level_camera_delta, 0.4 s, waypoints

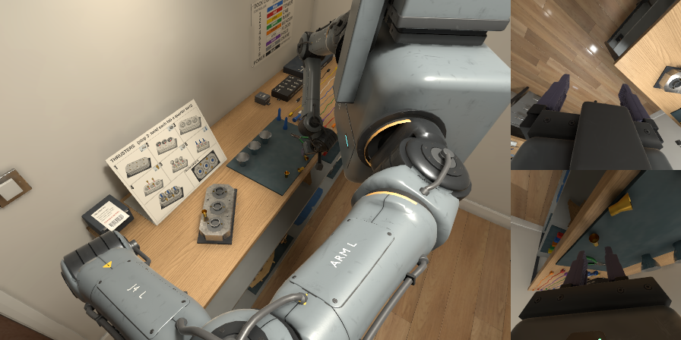R 233 891 914, -13 83 55, -97 0 -23, 34. L -220 681 171, 0 100 0, 7 0 100, 94. Base. Camera 951, 0 74 67, 100 0 0

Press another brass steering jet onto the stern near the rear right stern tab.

R500502500499500500500 L500500500 B500500500
